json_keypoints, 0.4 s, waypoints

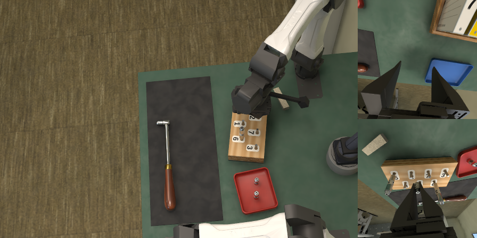R 230 -118 97, 27 -1 -96, 2 100 -1, 12. L 396 297 104, 1 1 -100, 3 100 1, 75. Camera 363 602 1553, 6 -45 -89, -99 6 -9
{"right": {"points": [197.2, -116.9, 212.5, 229.9, -134.1, 97.2, 230.5, -102.2, 97.0]}, "left": {"points": [394.2, 296.2, 224.4, 397.1, 344.8, 104.9, 394.5, 249.8, 104.0]}}

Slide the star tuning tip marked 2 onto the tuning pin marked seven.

{"right": {"points": [201.1, -98.9, 213.2, 235.4, -105.6, 97.8, 232.3, -83.9, 97.8]}, "left": {"points": [394.2, 296.1, 224.4, 397.0, 344.7, 104.9, 394.5, 249.7, 104.0]}}
